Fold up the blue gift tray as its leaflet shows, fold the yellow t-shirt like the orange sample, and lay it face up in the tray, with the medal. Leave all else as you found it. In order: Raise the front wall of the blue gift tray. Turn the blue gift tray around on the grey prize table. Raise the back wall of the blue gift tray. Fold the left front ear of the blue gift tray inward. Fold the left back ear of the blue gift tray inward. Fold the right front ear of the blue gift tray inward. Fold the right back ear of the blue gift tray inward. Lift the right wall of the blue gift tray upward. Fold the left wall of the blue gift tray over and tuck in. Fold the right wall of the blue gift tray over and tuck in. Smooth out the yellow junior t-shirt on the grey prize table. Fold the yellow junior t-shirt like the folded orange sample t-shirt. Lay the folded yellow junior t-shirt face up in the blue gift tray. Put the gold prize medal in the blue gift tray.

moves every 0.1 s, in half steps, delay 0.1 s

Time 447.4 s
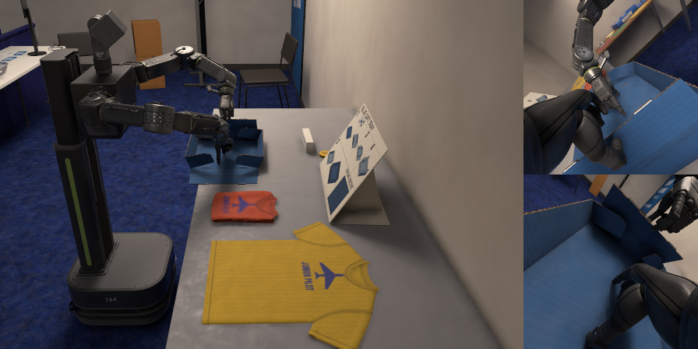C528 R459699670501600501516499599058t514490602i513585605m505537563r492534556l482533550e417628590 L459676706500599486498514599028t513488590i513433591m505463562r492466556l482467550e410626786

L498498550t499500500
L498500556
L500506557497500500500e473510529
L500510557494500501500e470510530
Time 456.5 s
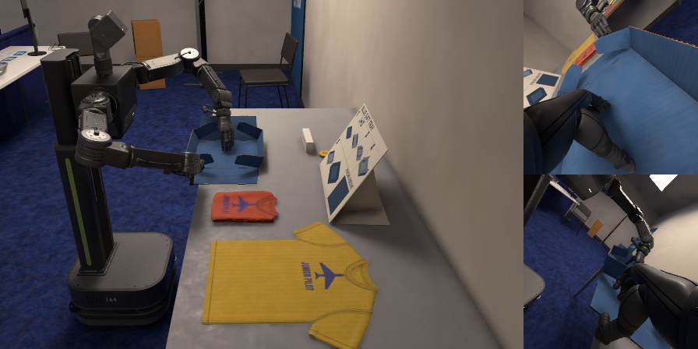C528 R436695618500593536498464593028t513512590i513567591m505537562r492534556l482533550e374638558 L458697699500600500481500598081t513510603i518412605m503410605r490410602l477412586e415627779

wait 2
R497498503 L497498503
L495498506
R497498503
R497498503
hold
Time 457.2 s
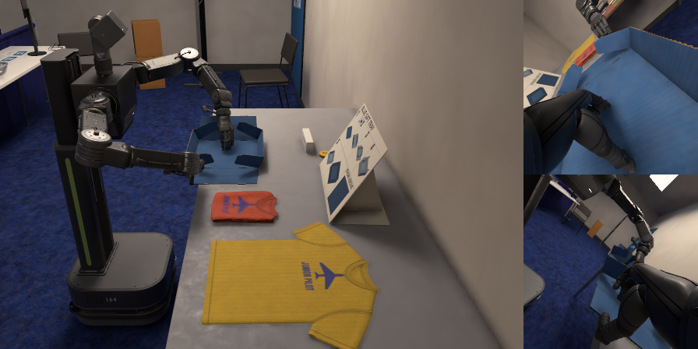C528 R436695618500593536498464593028t513512590i513567591m505537562r492534556l482533550e374638558 L458697700500600500481500598081t513510603i518412605m503410605r490410602l477412586e415627779

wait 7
L499504502
L499510502
L499514502
L499516502
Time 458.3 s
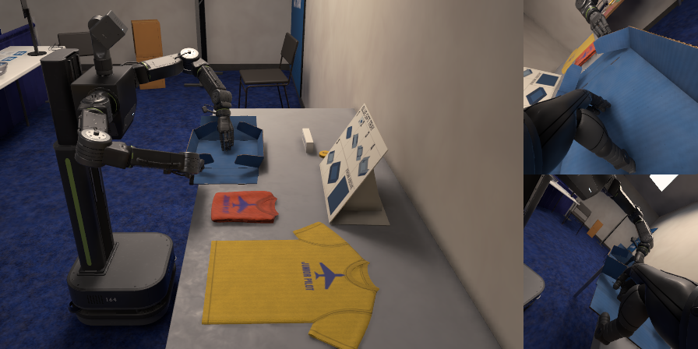C528 R436694619500593536498464593028t513512590i513567591m505537562r492534556l482533550e374638558 L458698700499600500481500598081t513510603i518412605m503410605r490410602l477412586e415627779

L497518503
L499520502m500500501
hold
L499520502m500501502
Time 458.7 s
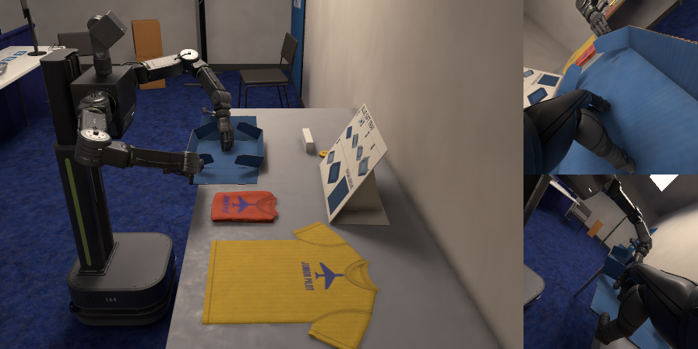C528 R436694619500593536498464593028t513512590i513567591m505537562r492534556l482533550e374638558 L458699700501600498481502598081t513511603i518412605m504410604r490410602l477412586e415629780

hold
L499522502i500498499
Lm499500503
Li500497499
Lm499500503
Lt500498501i500497499
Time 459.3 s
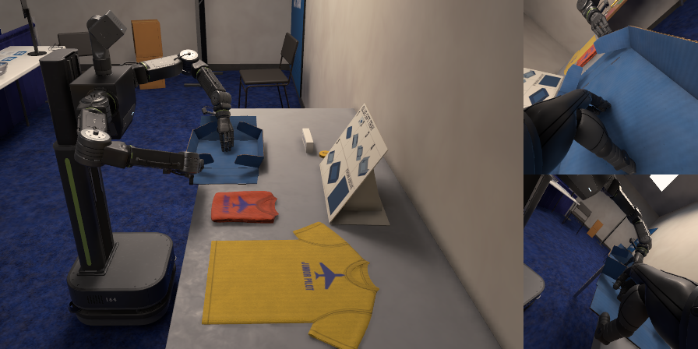C528 R436694619500593535498465593028t513512590i513567591m505537562r492534556l482533550e374638558 L458699699501600497480503598081t513511603i518413605m504411604r490410602l477412586e415629780

Li500499500
Li500501500
hold
hold
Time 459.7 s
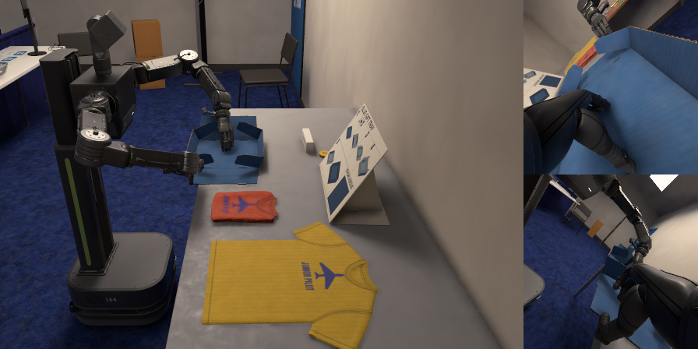C528 R436694619500593535498465593028t513512590i513567591m505537562r492534556l482533550e374638558 L458699699501600497481503598081t513511603i518411604m504411605r490410602l477412586e415629780

R502510501 Lt501498500
R502520504502500501500
R501528506
R502530507 Lt501497501m499499503
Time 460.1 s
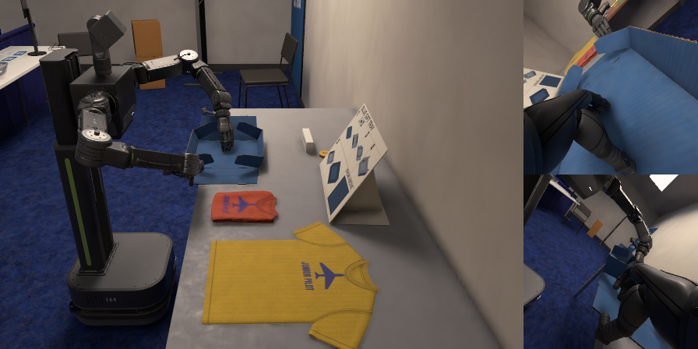C528 R436697619499593536498464593028t513512590i513567591m505537562r492534556l482533550e375639558 L458699700501600497481503598081t513511602i518411604m504410605r490410602l477412586e415629780

R502530507502500501500
R502530504 Lt501496501
R502526507503500500500 Lt501495501m498499502
R501520511e510502503
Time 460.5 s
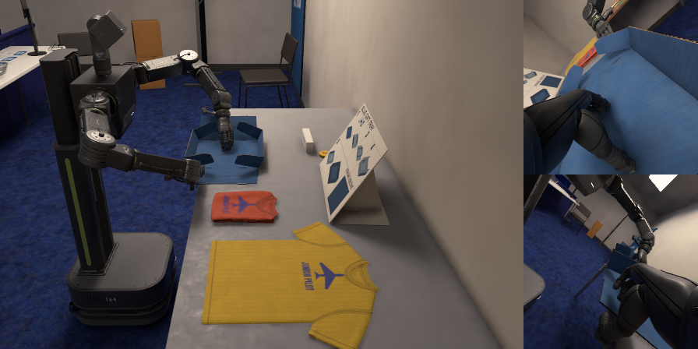C528 R436702620499593537499463593028t513512590i513567591m505537562r492534556l482533550e377640559 L458698700502600496481504598081t513510603i518411604m504410606r490410602l477412586e415630781

R502512520e515494504 L498522499t501495501m498500501
R500506526e510494503 Lm498500501
R500502528
R499498530 Lt500498500m498500501
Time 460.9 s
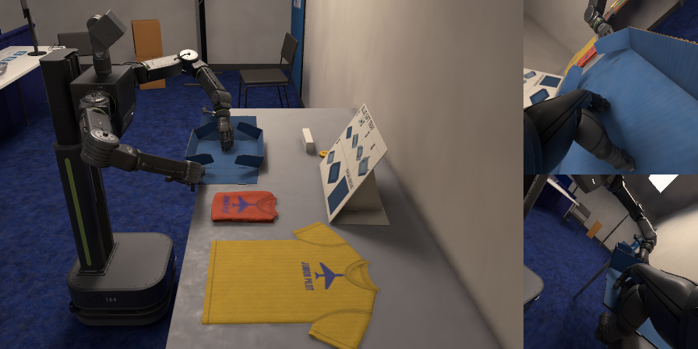C528 R436704624499593537498463593028t513512590i513567591m505537562r492534556l482533550e379640560 L458698700501600497481503598081t513509603i518411604m503410606r490410602l477412586e415629780

R501492524
R499486517
R501478508
R502474504499500502500 Lm498500500
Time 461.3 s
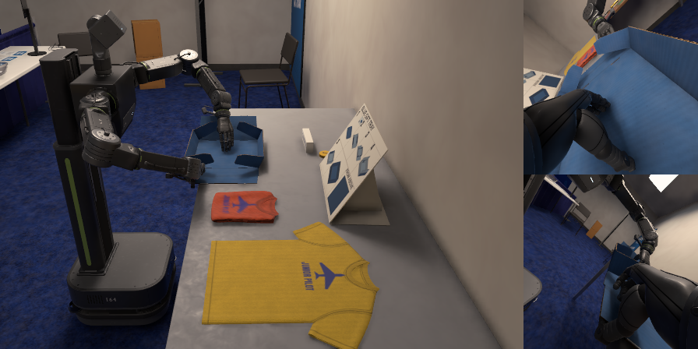C528 R435702628499593537498463593028t513511590i513567591m505537562r492534556l482533550e380640560 L458698700501600497481503598081t513509603i518411604m503410606r490410602l477412586e415629780

R502470504497500500500 L499522502
R500472503 Lm499499501
R500478503
Lt501497501
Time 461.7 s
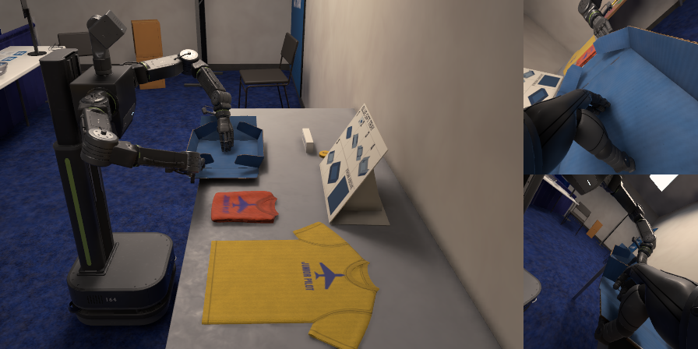C528 R436697628499593536498464593028t513511591i513567591m505537562r492534556l482533550e378639559 L457699699501600498481502598081t513509603i518411604m503410604r490410602l477412586e415629780

Lt501497501
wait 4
Rt500501500
Lt500497500m499500502
hold
hold
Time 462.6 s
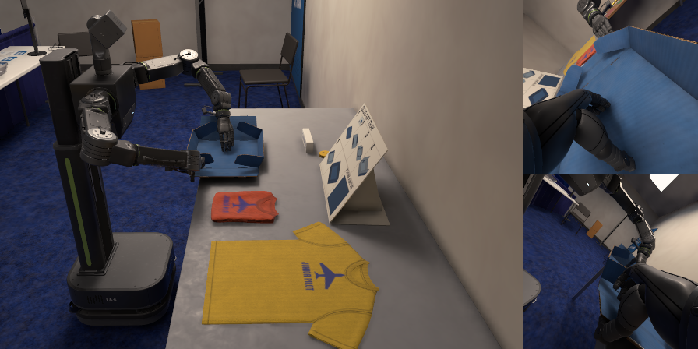C528 R436696628499593536498464593028t513511591i513567591m505537562r492534556l482533550e378638559 L458699700501600498481502598081t513509603i518411604m503410605r490410602l477412586e415629780

Lt500497501
hold
R504496501497500500500
R512490505
R520482507497500500500
R526478506497500500500t499501499
